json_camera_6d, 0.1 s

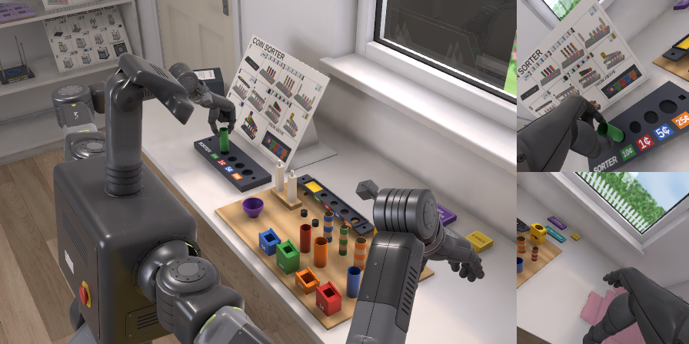R 290 180 1005, 3 84 55, 85 -31 43, 96, tips 15 -12 123, 21 106 124, 4 106 125, -13 107 122, -28 104 102. L -103 -120 1804, 3 83 55, -85 31 -43, 12, tips 15 -28 124, 15 -64 126, 7 -45 65, -10 -42 58, -21 -41 52. Base. Camera 985, -3 -83 -55
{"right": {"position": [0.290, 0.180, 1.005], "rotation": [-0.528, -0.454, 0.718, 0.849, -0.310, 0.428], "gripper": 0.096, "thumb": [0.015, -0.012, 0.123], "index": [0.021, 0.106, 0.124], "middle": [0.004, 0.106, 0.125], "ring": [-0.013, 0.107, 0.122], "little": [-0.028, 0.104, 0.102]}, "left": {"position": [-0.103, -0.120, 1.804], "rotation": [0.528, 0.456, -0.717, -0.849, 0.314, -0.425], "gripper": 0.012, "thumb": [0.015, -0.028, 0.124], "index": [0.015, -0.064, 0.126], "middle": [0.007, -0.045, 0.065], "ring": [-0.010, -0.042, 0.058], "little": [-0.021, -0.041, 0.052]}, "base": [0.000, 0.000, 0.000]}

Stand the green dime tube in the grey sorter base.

{"right": {"position": [0.289, 0.180, 1.004], "rotation": [-0.528, -0.454, 0.718, 0.849, -0.309, 0.429], "gripper": 0.096, "thumb": [0.015, -0.012, 0.123], "index": [0.021, 0.106, 0.124], "middle": [0.004, 0.106, 0.125], "ring": [-0.013, 0.107, 0.122], "little": [-0.028, 0.104, 0.102]}, "left": {"position": [-0.103, -0.117, 1.808], "rotation": [0.527, 0.448, -0.722, -0.849, 0.321, -0.421], "gripper": 0.000, "thumb": [0.016, -0.033, 0.123], "index": [0.016, -0.057, 0.124], "middle": [0.007, -0.045, 0.065], "ring": [-0.010, -0.042, 0.058], "little": [-0.022, -0.042, 0.052]}, "base": [0.000, 0.000, 0.000]}
